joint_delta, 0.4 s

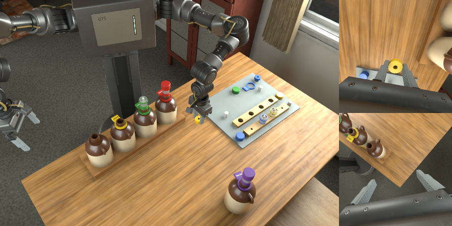R joints 127 39 -133 73 -69 42 -131, 602 -394 390, 6 25 -97, 97 -26 0, 110. L joints 97 37 -114 102 -70 1 -94, 515 285 156, 0 0 -100, -93 -37 0, 36. Torso joints 760. Base. Camera 1334 -84 1234, -63 17 -76, 26 96 0

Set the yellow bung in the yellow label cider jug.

R500500501501500500501500 L550346516495493561649493 B500500500
